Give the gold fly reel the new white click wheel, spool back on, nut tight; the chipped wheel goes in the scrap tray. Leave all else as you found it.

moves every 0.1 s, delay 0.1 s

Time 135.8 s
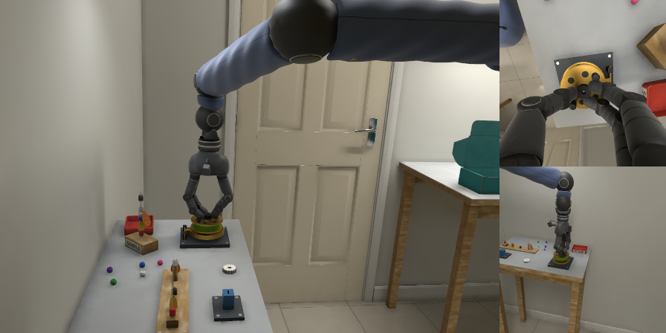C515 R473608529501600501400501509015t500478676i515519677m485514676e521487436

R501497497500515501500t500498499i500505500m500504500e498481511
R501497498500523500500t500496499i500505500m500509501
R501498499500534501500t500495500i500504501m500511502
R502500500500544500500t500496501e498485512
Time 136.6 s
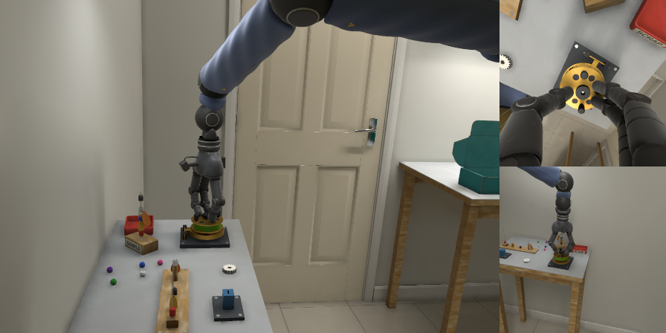C515 R473608529500600500464500593031t500472676i515526678m485526678e520469443

R501498500500552500500e499480521
R501498499500552500500
R502498499500552500500e500480523
R502498499500551500500
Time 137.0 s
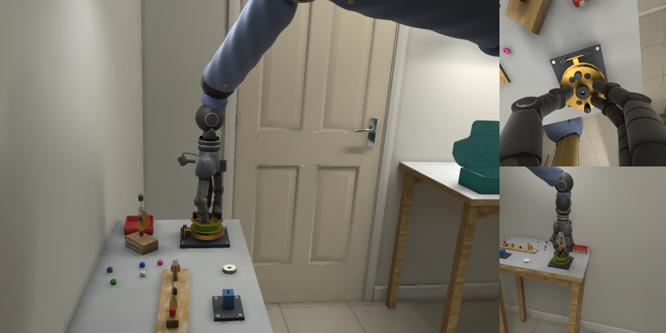C515 R473608529500600499541500591031t500472677i515526678m485526678e521458450

R501498499500551500500e501481525
R502499499500552499500
R502499499501552499500e502482527
R502498499501552500500
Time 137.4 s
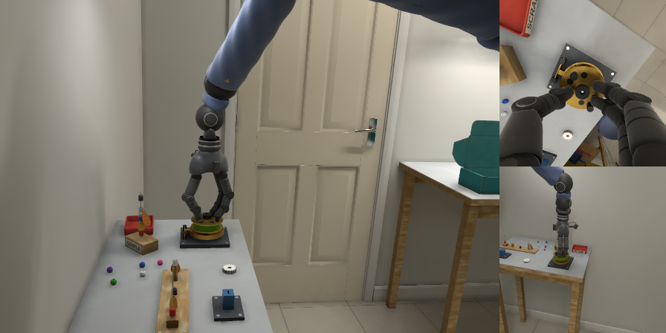C515 R473608529500600500593500536031t500472677i515525678m485525678e523447459

R502498499500551500500m500501500
R501499500500551500500e504486531
R501499499500551500500
R501499499500552500500
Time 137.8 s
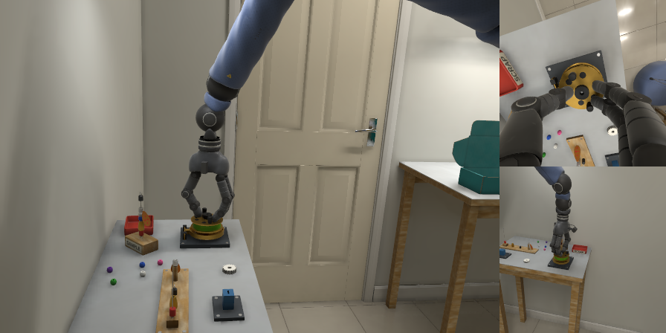C515 R473607529500600499592500460031t500472676i515526678m485526678e525438471

R502499499500552500500e505489532
R502499499500551499500
R501499500500550499500t500501500
R501499500501548500500e502500519
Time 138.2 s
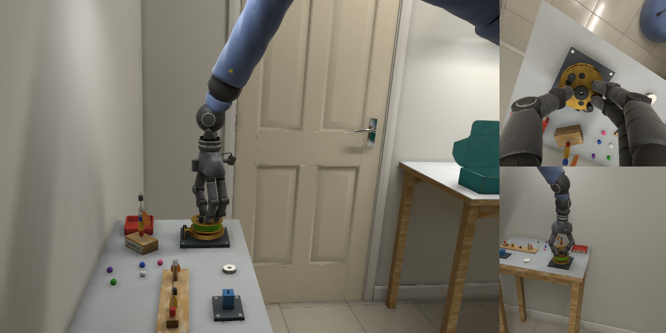C515 R473607529500600499537500407031t500472676i515526678m485526678e529432483

R502499499501547500500e499504506
R502499498500547500500e497507502
R501499499500547500500e497508502
R501499500500547500500e497508502
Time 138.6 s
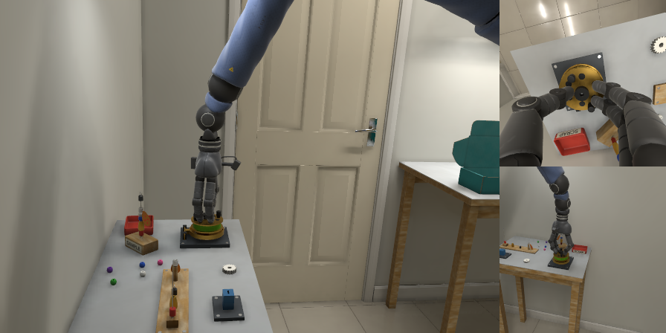C515 R473607528500600500467500406030t500473676i515526678m485526678e529431484

R501499500500547500500t500499500e497508503
R501499500500547500500m500499500e497507503
R502499500500546500500t500499500e497507503
R502499500500541500500e497508502
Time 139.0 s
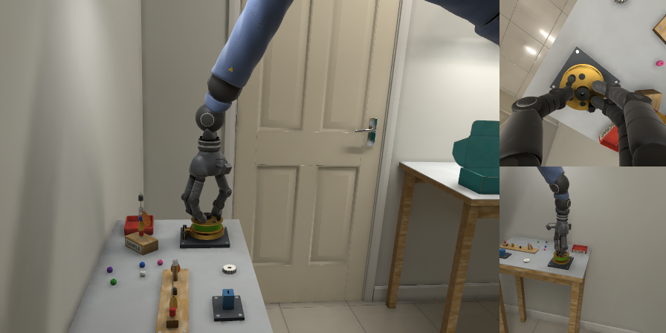C515 R473607529500600500414500450031t500473676i515526678m485527678e529431484

R502499500500533500500e497508502
R502499499500520500500
hold
hold
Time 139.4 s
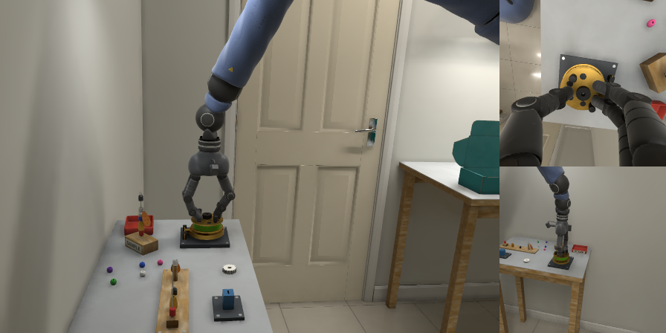C515 R473607529500600500402500480031t500473676i515526678m485526678e529431484

Rt500503500i500497500m500496500
R501499500500499500500t500509500i500495500m500495500
R501499500500498500500t500504500
R501499500500497500500t500504500i500495500m500495500
R501499499500495500500t500499500i500495500m500495500
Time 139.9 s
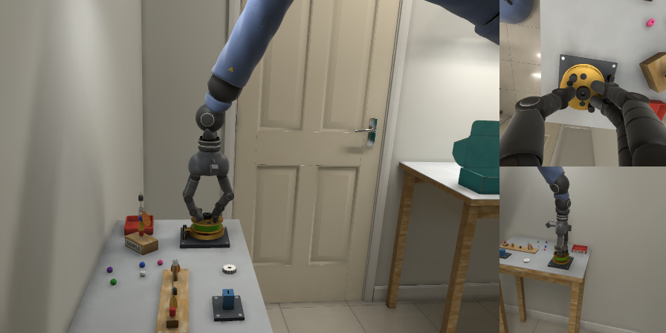C515 R473607529500600500402500479022t500478676i515522678m485523678e529431484

R501499500500492500500i500495500m500495500
R501499500500486500500t500505499i500497499m500497499
R501499500500478500500t500517493i500489495m500489495e491519477
R501499500500466500500t500528488i500482492m500482492e488526464
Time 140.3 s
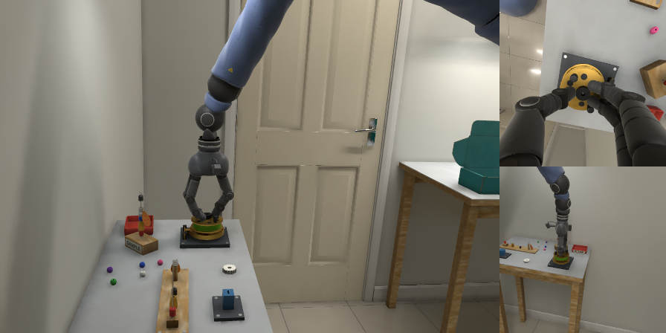C515 R473607529500600500407500464017t500478676i515517677m485518678e527434478

R500498499500456501500t500525488i500484493
R500497499500450501500t500523489
R500497499500448500500t500521491i500488495m500484494
R500498499500447500500
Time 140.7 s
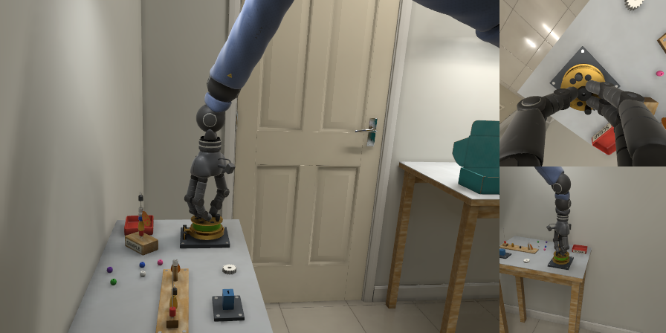C515 R473608529500600500448500414012t500481675i515514676m485517677e524442464

R500497498500446501500
R501497498500446501500
R501498498500446500500
R501498498500446500500t500520491i500489496m500485494
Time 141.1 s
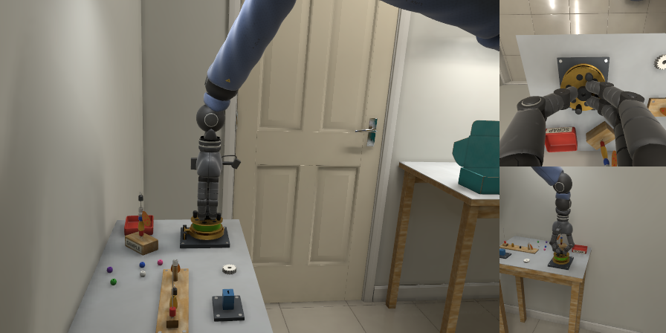C515 R473608529500600500525500403013t500481676i515514676m485517677e522453454

R501497497500446500500
R502497497500447500500m500486495
R502497497499446500500i500490496
R502497498499446500500e497528493
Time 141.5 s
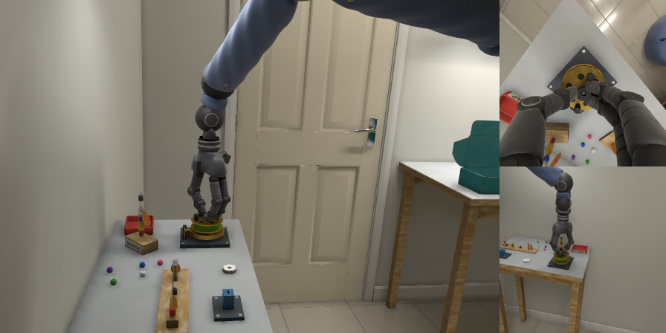C515 R472608529500600501581500441013t500480676i515514676m485517677e521461447

R503498498500447500500
R503497498500450501500t500519492i500491496m500487495e498519498
R503497498500454500500
R503498499500455500500m500488495e498520500
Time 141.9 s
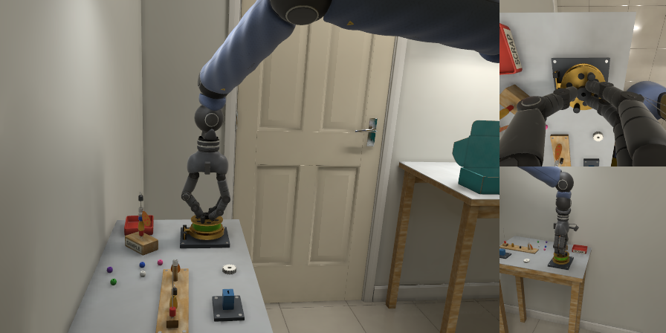C515 R472608529500600500597500523013t500480676i515514676m485517677e520472441

R503498499500453500500
R503497499500450500500
R503497499500449500500
R503497500500449500500
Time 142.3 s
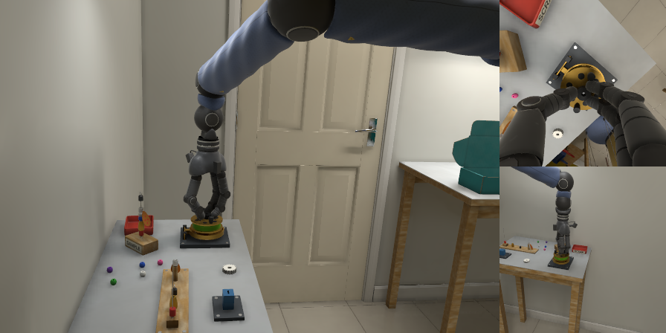C515 R472608528500600500559500581013t500480676i515515676m485517677e520481437

R503497500500449500500
R503498501500449500500e499520503
R503497501500449501500
R502497502500449501500
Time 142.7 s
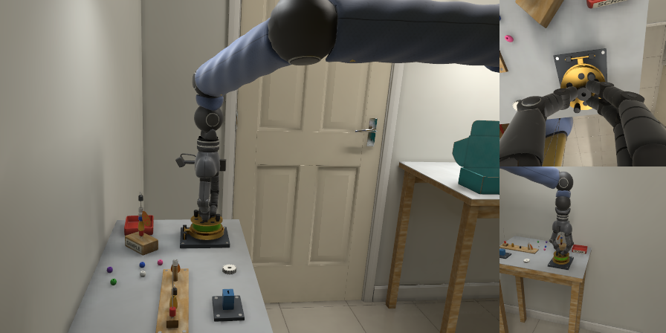C515 R473608528501600500488500599013t500480676i515514676m485517677e521490435

R502497502500449500500
R501498502500449500500
R501497502500450500500e500517505
R501497502501451501500
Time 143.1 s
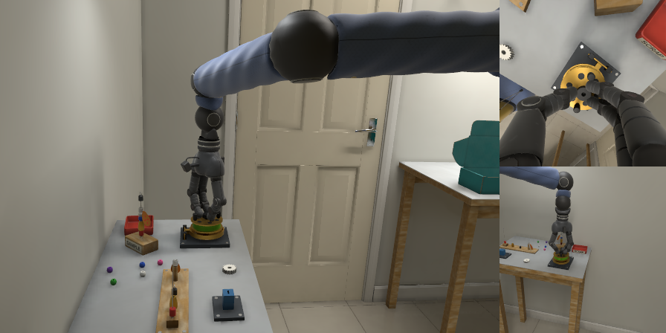C515 R473608528501600500423501564013t500480676i515514676m485517677e522498434

R500497502501455501500t500520491m500487495e499503504
R500497502500462500500e496482510
R500497501500475500500e495478511
R500497501500488501500
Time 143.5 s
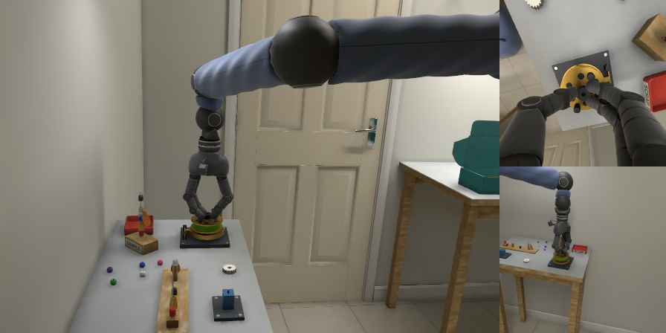C515 R473608528501600500400501509013t500480676i515514676m485517677e521494434

hold
hold
hold
R499497501501501500500t500511496i500495498m500493497e497496508
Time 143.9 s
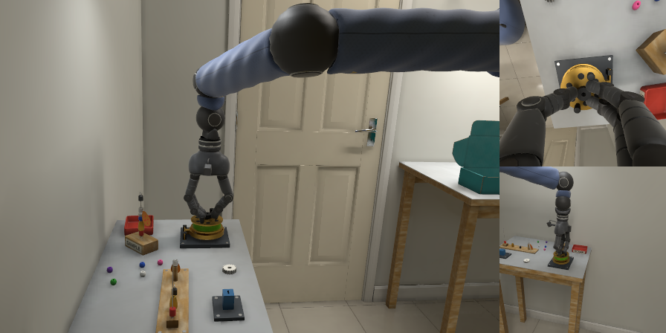C515 R473608528500600500400500503013t500480676i515514676m485517677e521493434

R499497501501502500500t500499500i500499500m500499500e497492508
R500498501500505500500t500499500i500502500m500501500e498494508
R500497501500509501500t500498500i500503500m500503500e498495507
R501497501500516501500t500497500i500505500m500504500
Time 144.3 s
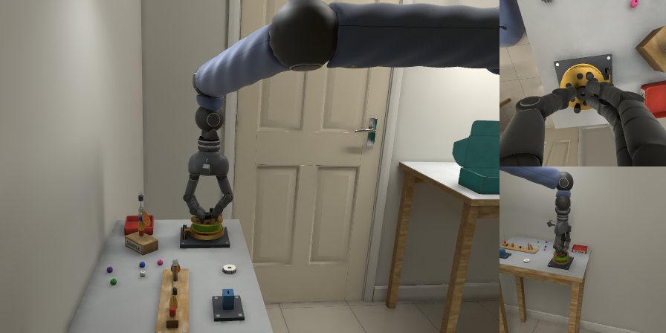C515 R473608528501600500400501510017t500478676i515515676m485518677e521489435

R501498500500525500500t500496500i500508501m500506501
R502499500500536500500t500496500i500509502m500506501
R501497499500545500500e497483509
R502497498500548500500t500497500m500504500
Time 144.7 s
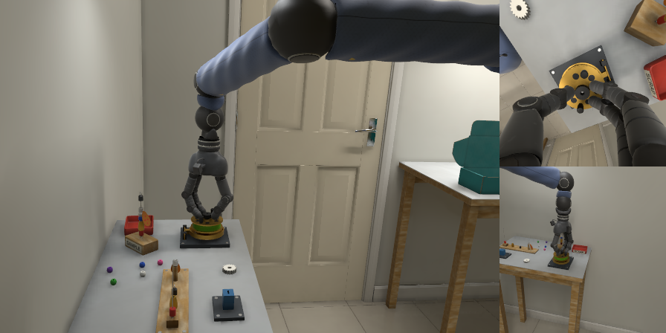C515 R473608529500600500414500552028t500473676i515524678m485523678e520483437

R502498499500549500500t500499500e498480512
R502499500500550500500
R501498500500551500500t500501500
R501498499500552499500e498481517
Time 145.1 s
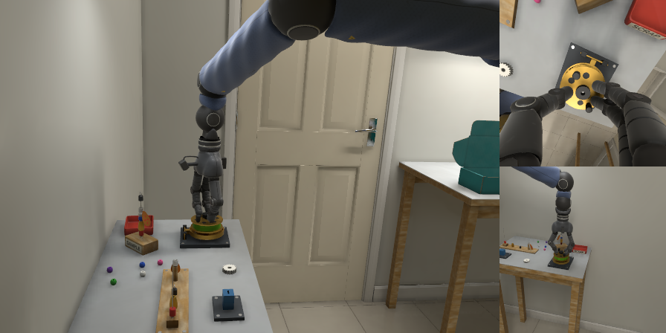C515 R473608529500600500473500596032t500472676i515526678m485526678e520474441

R501498499500552499500
R501498499500552500500e499480519
R502498499500552500500
R502498499501552500500e500480520
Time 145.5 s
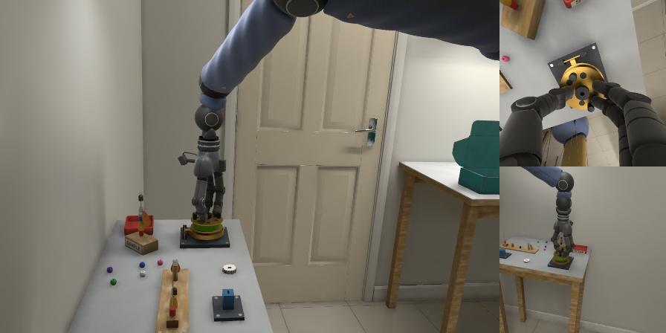C515 R473608529500600499540500591031t500472676i515526678m485527678e520466445

R502498500501551500500
R502498499500551500500e501480524
R501498499500552500500
R501498500500552500500
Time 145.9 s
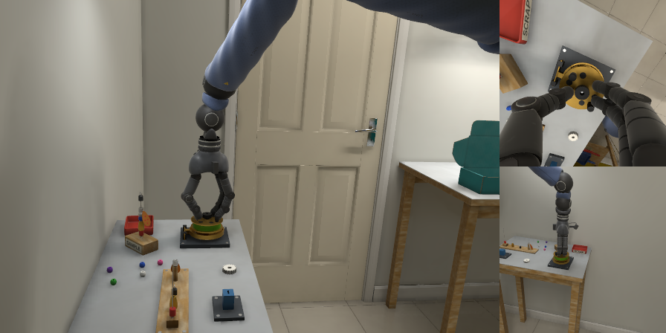C515 R473608529500600499596500527031t500472676i515526678m485527678e522452455

R502498499500552500500e502482527
R502499499500552500500
R501499499500551499500e503485530
R501498499500552499500
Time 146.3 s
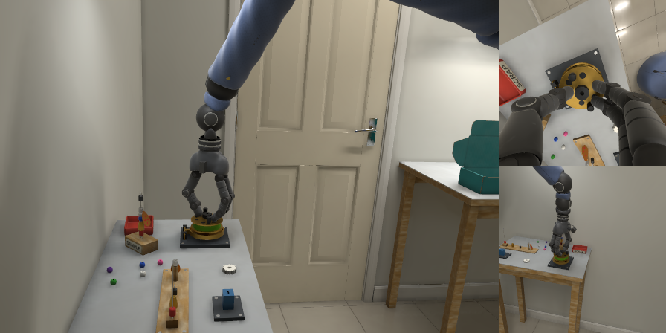C515 R473608529500600499587500451031t500472676i515525678m485527678e524442465

R501499500501552500500
R501499499501552500500e505488531
R502498499500551500500
R502499499500550500500
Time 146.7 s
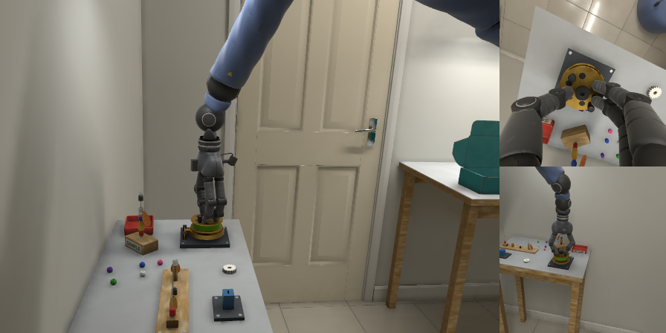C515 R473607529500600500526500404031t500472676i515526678m485527678e527434478

R501499499500548500500
R501498499500547500500e501501516
R502499500500547500500e498506504
R501499499500547500500t500500501e497508501
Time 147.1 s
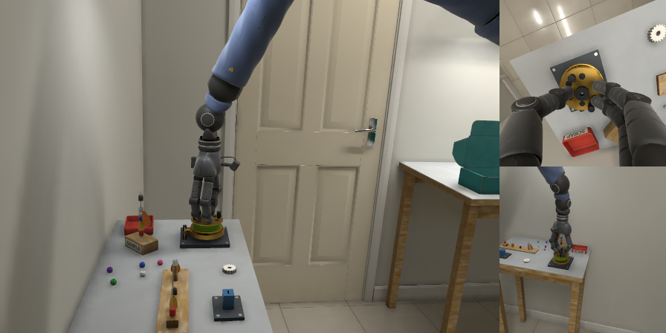C515 R473607529500600500455500411031t500473676i515526678m485527678e529431484

R501499499500547500500e497507503
R502499500500545500500i500501500e497507503
R502499500500539500500e497508503
R502499500500530500500e497508503
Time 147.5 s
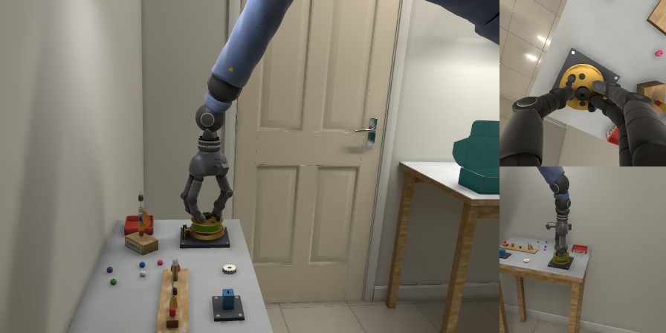C515 R473607529500600500409500459031t500473677i515526678m485527678e529431484

R501499500500516500500t500499500m500499500
hold
Rt500499500
R502499499
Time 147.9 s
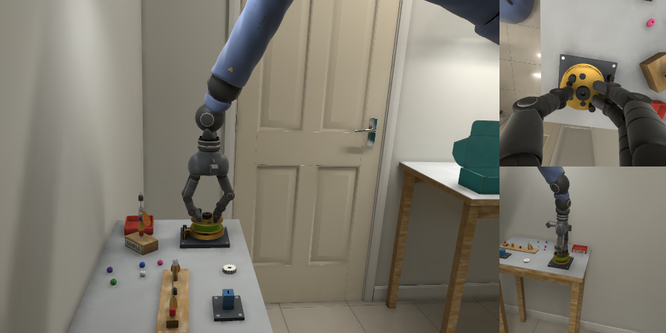C515 R473607529500600500402500480031t500473677i515527678m485527678e529431484

Rt500505500i500495500m500494500
R502499499500499500500i500490500m500490500
R501499500500498500500t500505500i500495500m500495500
R501499500t500505500i500495500m500495500
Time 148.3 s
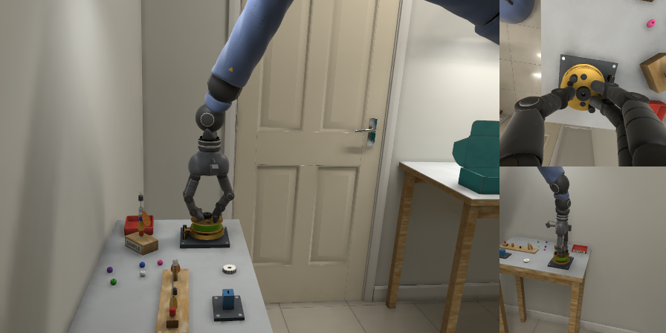C515 R473607529500600500402500479020t500477677i515520678m485520678e529431484

R501499500500497500500t500508497i500495498m500495498
R501499500500494500500t500519492i500486495m500486495
R501499500500491501500t500527486i500480491m500480491
R500498499500485501500t500524489i500484494m500482493
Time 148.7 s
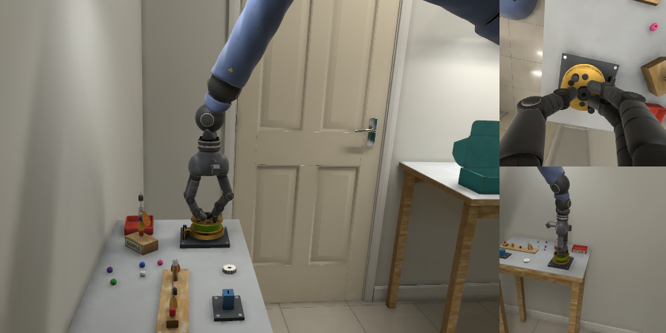C515 R473608529500600500404500471013t500481675i515515676m485517677e529432483

R500498500500476500500m500482493e491519475
R500497500500464500500i500487495e488527465
R500497499500455501500t500522490i500488495
R500498499500450501500m500483493
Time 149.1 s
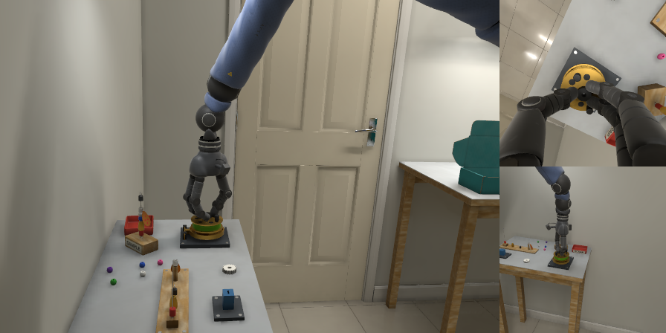C515 R473608529500600500429500429012t500481675i515514676m485517677e525438470

R500497499500448500500t500520492i500490496m500485495
R500497499500447500500
R500498499500446501500
R500498498500446501500t500518493i500491497m500486495
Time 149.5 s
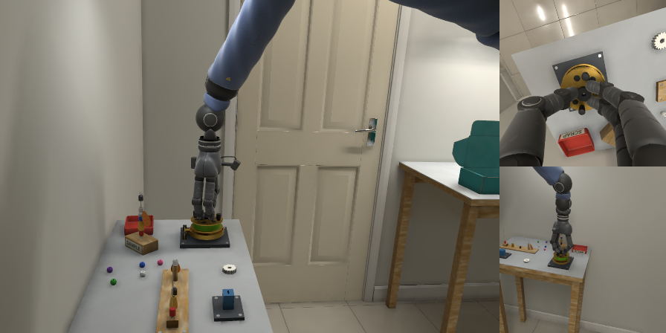C515 R473608529500600500500500400012t500481676i515514676m485517677e523448458

R500497498500446500500t500516493i500493497m500488495
R501498498500447500500t500515494i500494498m500489496
R501498498500447500500
R502498498500446500500e496529490
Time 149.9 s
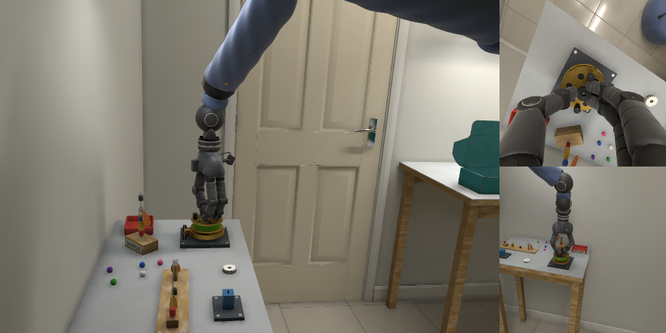C515 R473608529500600500571500430013t500480676i515514676m485517677e521459449

R502498498500446501500
R502498498499447501500
R502498498500448500500e497526496
R503498498500451500500e498518499
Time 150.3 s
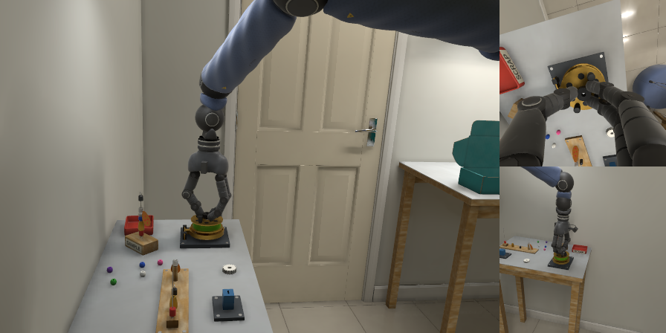C515 R472608529500600500600500502013t500480676i515515677m485517677e520469443

R503498498500455500500
R503498499500455500500
R503498499500452500500
R503498499500450500500e499524498
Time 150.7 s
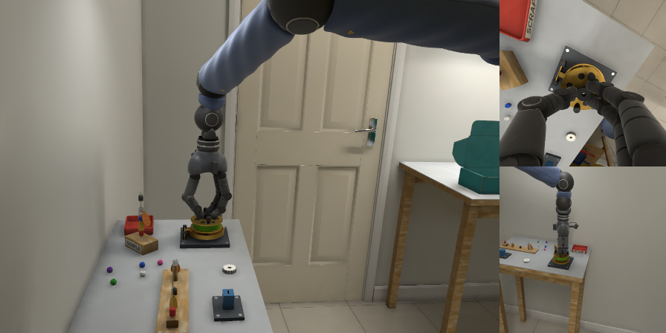C515 R472608529500600500576500565013t500480676i515515677m485517677e520477439

R503498500500450500500
R503498501500450500500
R503498501500449501500
R503498501500449501500e500523500
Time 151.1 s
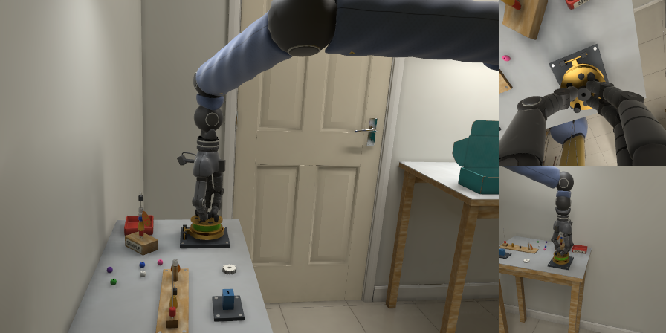C515 R472608528500600500511500599013t500480676i515515677m485517677e521486436

R502498501500449500500
R502498502500449500500
R501497502500450500500
R501498502500450501500e501519503
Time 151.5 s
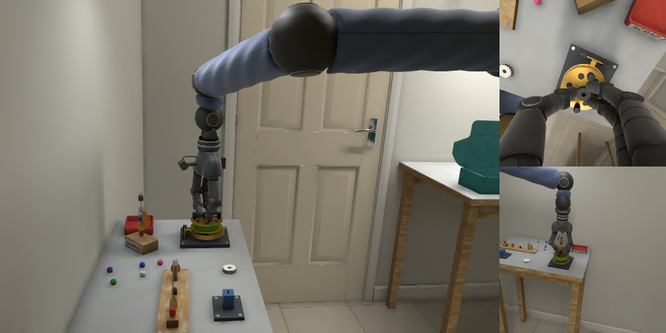C515 R473608528501600500440501580013t500480676i515514677m485517677e521495434

R501498502501450501500
R500497502501451501500t500514494i500495498m500490496e500514504
R500498502500457500500e498499508
R500498502500464500500e496480510
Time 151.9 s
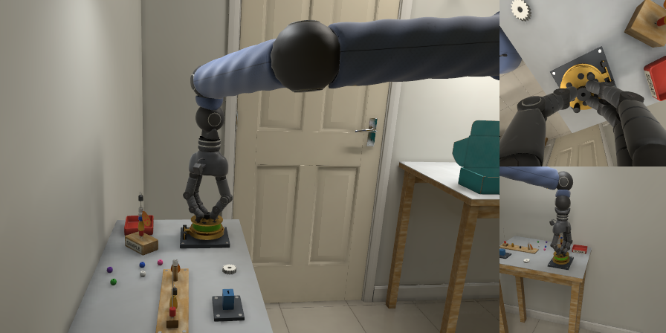C515 R473608528500600500402500522013t500480676i515514677m485517677e522498434

R500497502500478500500t500516494i500494498e497481508
R500497501501491501500t500517493m500490496
hold
hold
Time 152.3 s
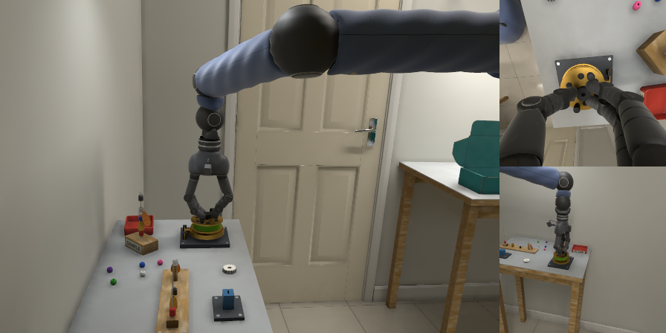C515 R473608528500600500400500502013t500480676i515514677m485517677e521493434

R500498501500500500500
Rt500509497i500497499m500495498e498495508
R500497502500501500500t500499500i500499500m500499500
R500498501500504500500t500498500i500502500m500501500e498494508
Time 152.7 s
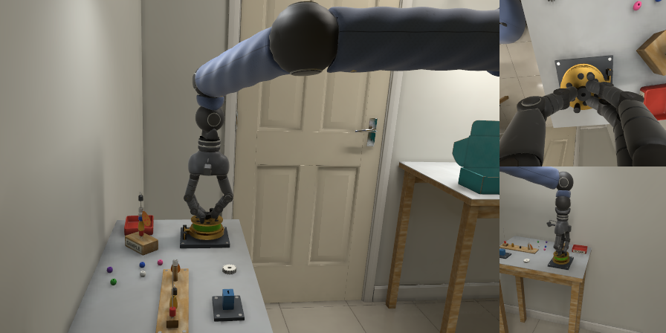C515 R473608528501600500400501503014t500479676i515514677m485517677e521491435

R500498501500507501500t500498500i500503500m500503500e498495507
R501497501501513501500t500497500i500505500m500504500
R501498500501521500500t500495499i500509500m500507500
R501498499500531500500t500495500i500509501e497488509
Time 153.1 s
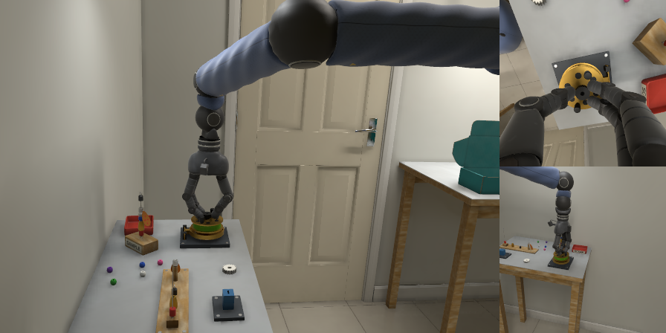C515 R473608529500600500403500523023t500475676i515519677m485521677e521488435

R501498500500541500500t500497500m500505501
R502497500500547500500t500500501
R502498499500549500500e498482511
R502498499500550500500
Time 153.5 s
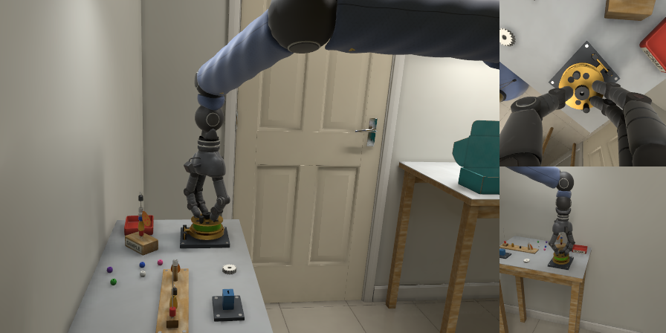C515 R473608529500600500438500579031t500472677i515526678m485525678e520480438

R501498499500549500500
R501498499500549500500e498481516
R502498499500551500500
R502498499500552500500
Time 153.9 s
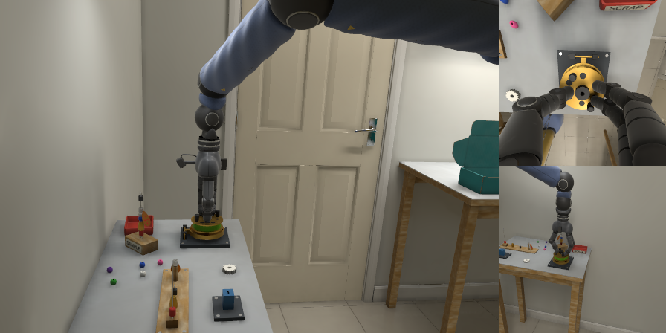C515 R473608529500600500510500600031t500473677i515526678m485526678e520470443

R502498499500551500500e499481519
R501499499500551500500
R501499499500552500500e500479522
R502498500500552500500
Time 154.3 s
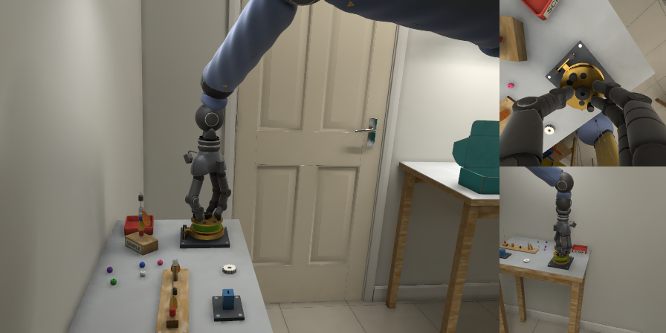C515 R473608529500600499577500564031t500473677i515526678m485526678e521459450

R502499499500552500500e501481524
R502499499500552499500
R501499499500552499500e502482526
R501499499501552500500
